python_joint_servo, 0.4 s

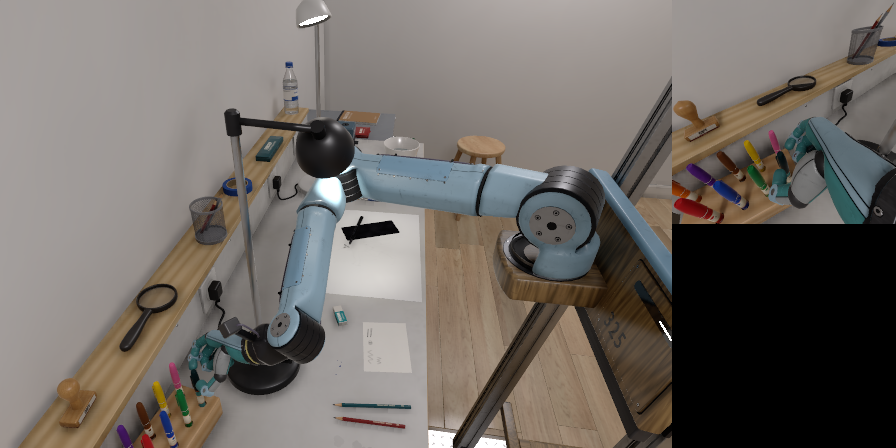R joints 25 93 69 115 23 -88 -11, 827 168 120, 55 46 -70, 64 -77 0, 20, tips 17 23 106, 17 71 108, 7 44 74, -10 40 66, -22 40 59. Torso joints 699. Camera 490 653 808, 13 -83 -55, -99 -16 0
arm.servo_j([0.434, 1.622, 1.212, 2.009, 0.401, -1.534, -0.193])
arm.gripper.move(0.020)
arm.move_thumb(0.017, 0.023, 0.106)
arm.move_index(0.017, 0.071, 0.108)
arm.move_middle(0.007, 0.044, 0.074)
arm.move_ring(-0.010, 0.040, 0.066)
arm.move_little(-0.022, 0.040, 0.059)
torso.move(0.699)

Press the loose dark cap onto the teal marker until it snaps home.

arm.servo_j([0.427, 1.585, 1.266, 2.042, 0.458, -1.573, -0.211])
arm.gripper.move(0.019)
arm.move_index(0.018, 0.070, 0.108)
arm.move_ring(-0.010, 0.040, 0.065)
arm.move_little(-0.021, 0.039, 0.060)
